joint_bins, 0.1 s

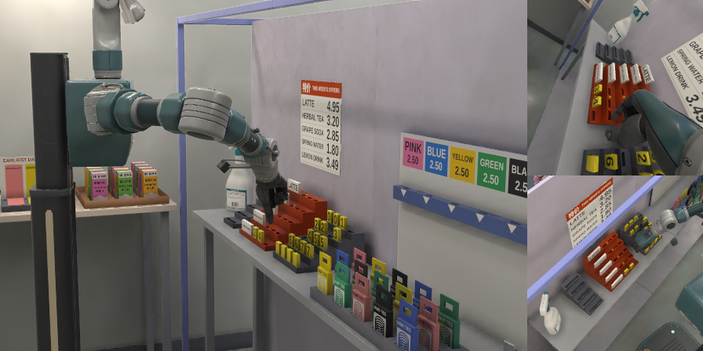R joints 95 53 -115 117 87 -29 -19, 467 -54 97, 17 2 -99, 19 98 6, 10, tips 15 29 125, 16 64 125, 6 43 74, -10 40 66, -22 39 60. Torso joints 623. Base. Camera 218 -1996 519, 12 98 -16, 99 -12 0

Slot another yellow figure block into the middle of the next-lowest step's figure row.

115 129 147 118 150 105 84 26 128 128 128 128 128 128 128 128 128 128 128 128 128 128 128 129 128 128 128
